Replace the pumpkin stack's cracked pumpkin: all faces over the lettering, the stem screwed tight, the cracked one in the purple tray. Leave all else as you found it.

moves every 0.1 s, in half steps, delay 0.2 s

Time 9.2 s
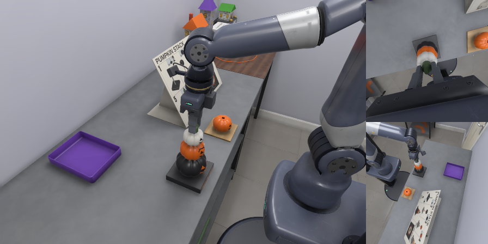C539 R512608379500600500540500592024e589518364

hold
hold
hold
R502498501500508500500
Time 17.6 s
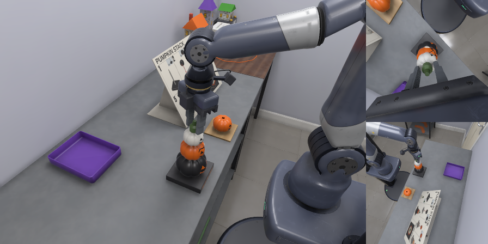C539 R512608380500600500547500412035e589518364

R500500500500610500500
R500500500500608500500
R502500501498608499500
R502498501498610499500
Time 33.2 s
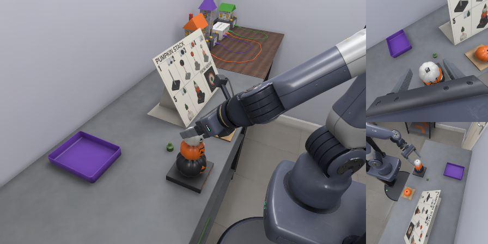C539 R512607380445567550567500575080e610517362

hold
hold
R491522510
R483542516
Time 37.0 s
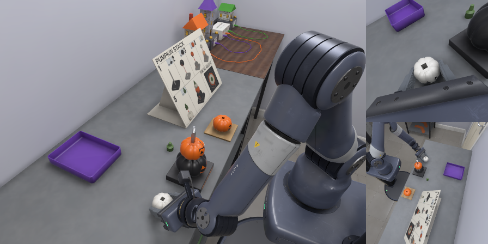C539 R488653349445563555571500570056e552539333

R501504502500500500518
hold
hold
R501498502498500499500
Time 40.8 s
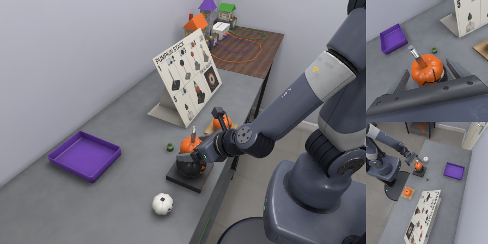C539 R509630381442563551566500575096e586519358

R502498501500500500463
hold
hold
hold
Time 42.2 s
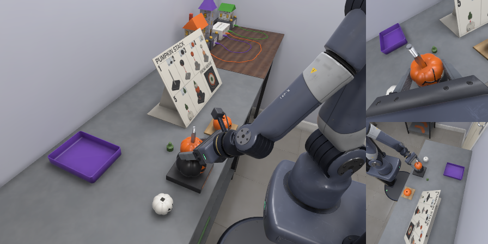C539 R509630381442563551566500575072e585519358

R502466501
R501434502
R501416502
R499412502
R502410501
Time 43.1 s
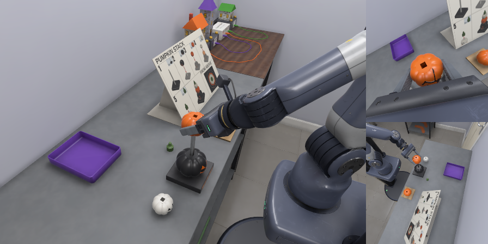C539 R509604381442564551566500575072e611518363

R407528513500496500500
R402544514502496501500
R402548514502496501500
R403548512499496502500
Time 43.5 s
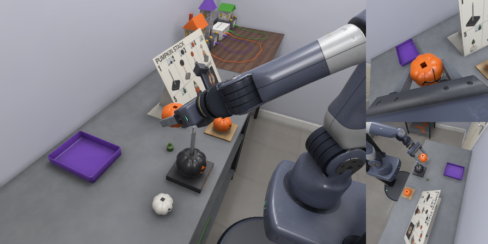C539 R493602384441563550564500577072e598517361

R405548512499496502500
R405546512499494502500
R402546514
R402544514500496500500
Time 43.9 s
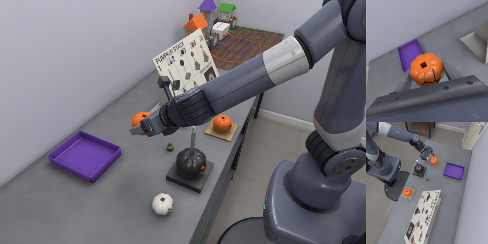C539 R472612387439563548562500578072e574522360

R405544512500496500500
R402546514499496502500
R402544514501494502500
R405544512
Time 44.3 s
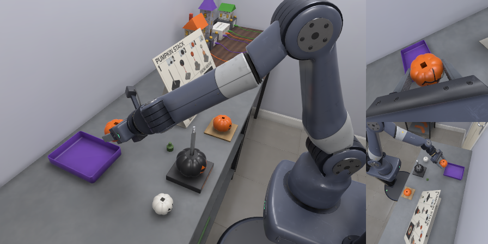C539 R450622390438564546560500580072e553533361

R409544511499496502500
R420538510499496502500
R437528509499496502500
R467514505
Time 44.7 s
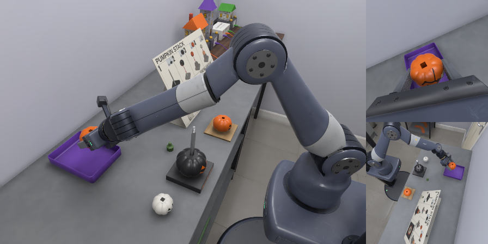C539 R429632393437563545557500582072e536547363

hold
hold
hold
hold
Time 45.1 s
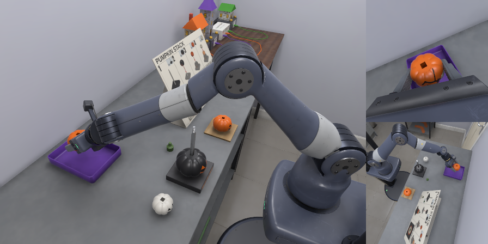C539 R420636395435563543556500583072e530555364

hold
hold
R504498499
hold
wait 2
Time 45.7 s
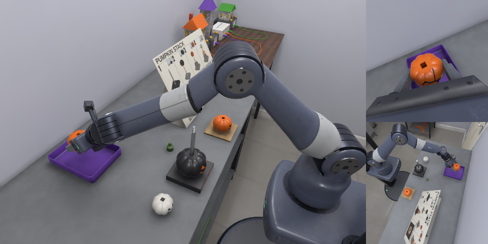C539 R420637394435563543556500583072e530555364

R503524505
R504550507
R505558505
R504550501
R504538501
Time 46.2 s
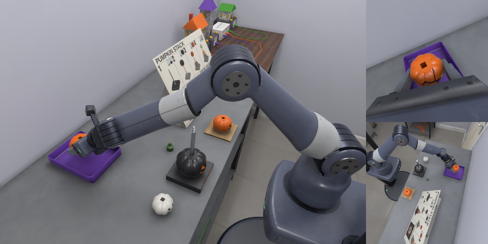C539 R420642395435563543556500583072e528558365

R502524501
hold
hold
R502502501500500500515
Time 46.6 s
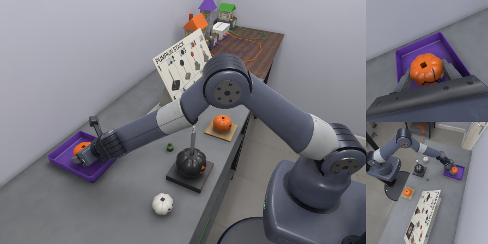C539 R420651395435563543556500583072e525562365

hold
hold
hold
R504496501
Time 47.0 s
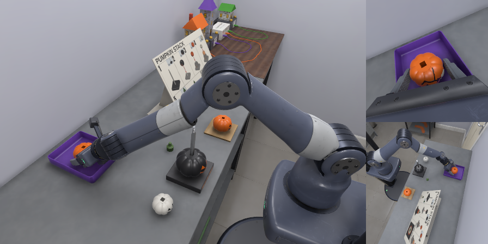C539 R420652395435563543556500583086e525563365

hold
hold
R507462498
R512428495498502499509
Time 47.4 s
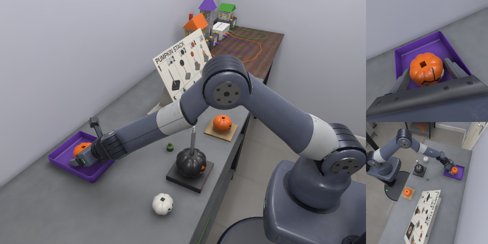C539 R420652395435563543556500583087e525563365

R516428494491510502500
R515450498486520504500
R518468503482526505500
R521476506480530505500
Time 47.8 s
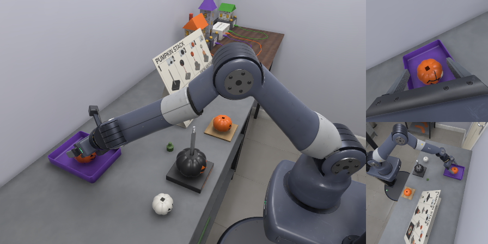C539 R423640394437564544560504580096e529555364

R525482507479532507500
R527486508479532507500
R529488508479532507500
R528488510479532507500
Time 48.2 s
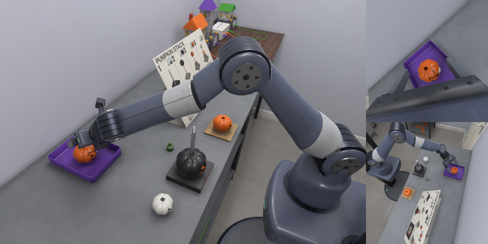C539 R427635395444568548576518562096e532552363

R529490508479532507500
R531492509479534507500
R531492509481532507500
R531492509481532507500
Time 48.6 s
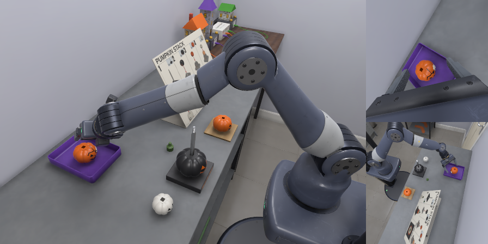C539 R433633397453573549587531538096e534549363

R531494509482534505500
R529494508482534505500
R529494508481534507500
R531494509481532507500
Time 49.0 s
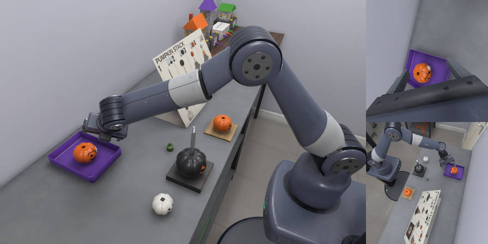C539 R439632398461578550592539510096e536547364

R531496509482532505500
R529496508482534505500
R531496509481534507500
R531496507481534507500
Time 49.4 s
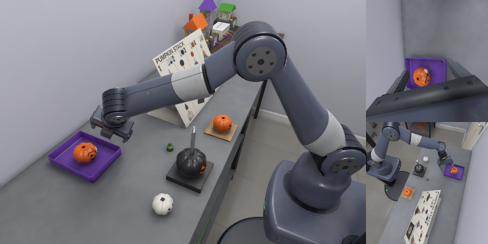C539 R445632400470583548588543482096e538545365

R531498507484534506500
R529498508484532506500
R529498508482532505500
R529498506482534505500
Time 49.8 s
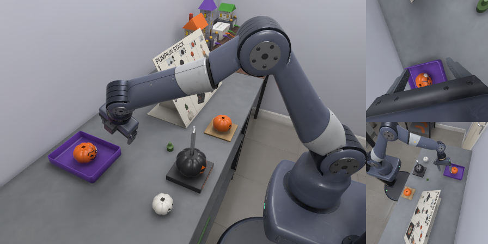C539 R451631401477587543578543454096e540543367

R529500506484534506500
R531498507481534507500
R529498506481534507500
R527498506484534506500
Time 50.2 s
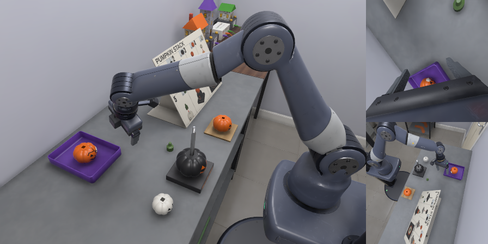C539 R457631402483591537560539431096e543541369

R529500508484532506500
R529500508481534507500
R529500506481534507500
R527500506482532505500
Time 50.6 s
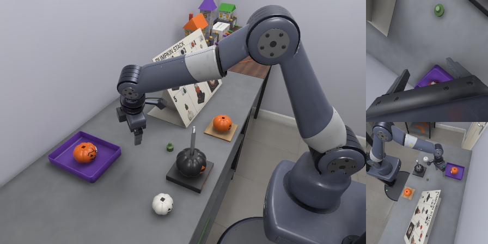C539 R463631404486595528538531413096e546539371

R527500506482534505500
R527500506483534508500
R527500506483532508500
R527500506481532507500
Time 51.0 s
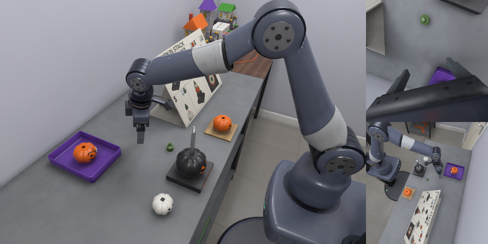C539 R469632405488597519512520403096e549537374

R527502506481534507500
R527502508483534508500
R527500508483532508500
R527500508481532507500
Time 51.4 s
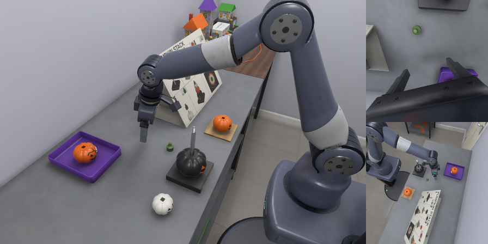C539 R475632406485598509486507401096e553534377

R526502505481532507500
R523502507484530506500
R515500504491520504500
hold
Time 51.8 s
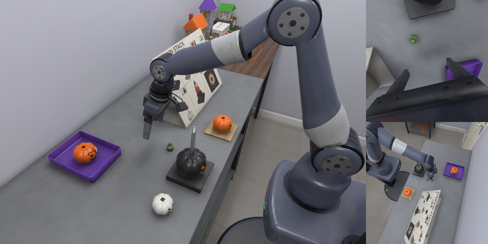C539 R480633407481598500462493408096e558532379

R502498499
hold
R504498501498502501500
R512500503493514504500
R521502506486526506500
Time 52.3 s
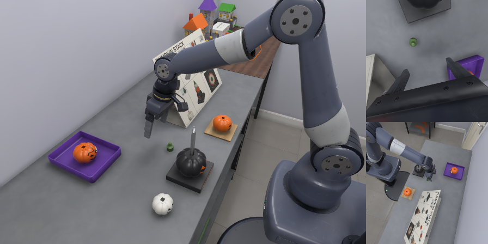C539 R481633408480598499457490410096e559531380

R525502507483532508500
R524502509483534510500
R525502507483534510500
R527500508481534509500
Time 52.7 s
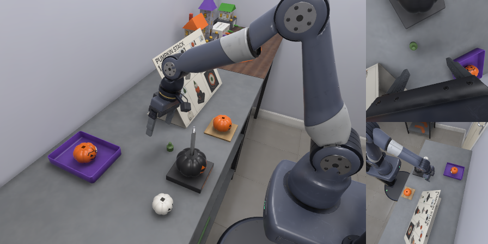C539 R485634409475597494443480420096e562530381

R524500509483532508500
R524502509483532508500
R524502509483532510500
R526502510483534510500
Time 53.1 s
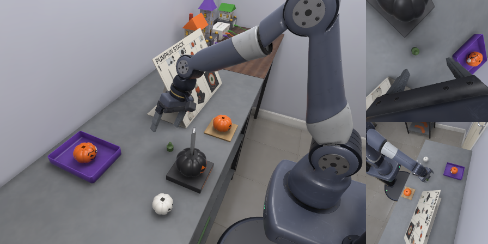C539 R490634410466593489427466440096e567528382

R526500510483534510500
R524500509483532510500
R524502511483532510500
R526502512483534510500
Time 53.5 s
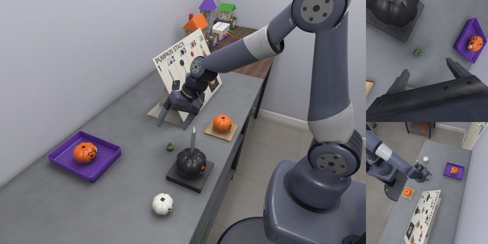C539 R495635412456589487418454466096e572526383

R526500510483532510500
R526500510483532508500
R524500511483532508500
R526500512483534510500
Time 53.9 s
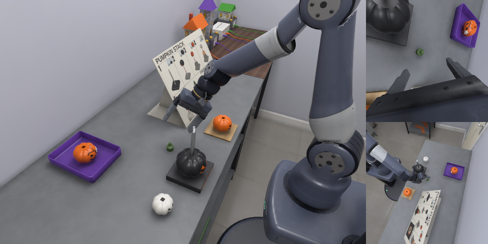C539 R500635414446583487417445494096e576525384

R526500512485534510500
R526500512485534510500
R528502512483532510500
R528500512483532510500
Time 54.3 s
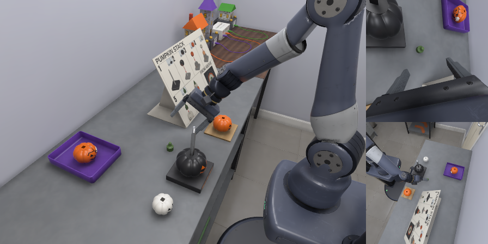C539 R506635417438578492423440522096e580523384

R526500512483532510500
R526500512483532508500
R528500512483532508500
R528500512483534510500
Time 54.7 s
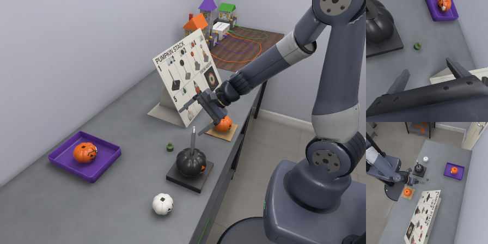C539 R511635419431572499436439548096e583523384

R528500512483534510500
R527500514485532510500
R527500514485532510500
R530500513483532508500
